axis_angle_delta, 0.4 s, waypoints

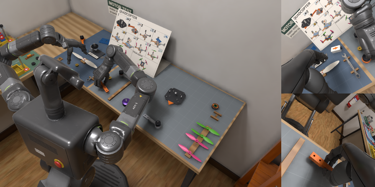R 443 100 29, 5 12 -99, -94 34 -1, 8, tips 17 38 122, 23 62 125, 5 60 124, -10 41 57, -22 41 52. L 457 262 166, 0 -1 -100, -97 25 0, 96, tips 15 12 123, 21 -106 124, 4 -106 125, -13 -107 122, -28 -104 102. Base. Camera -209 -488 935, 58 30 -76, 46 -89 0

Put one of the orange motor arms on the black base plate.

right position: 0.0 0.0 2.9; rotation: -0.91 0.42 -0.02 3.6; gripper: 0.0; thumb: 0.1 2.4 -1.1; index: -0.2 -1.5 -0.6; middle: 0.0 -1.3 -0.6; ring: 0.0 0.1 -0.1; little: 0.0 0.0 0.0
left position: 0.0 0.0 0.0
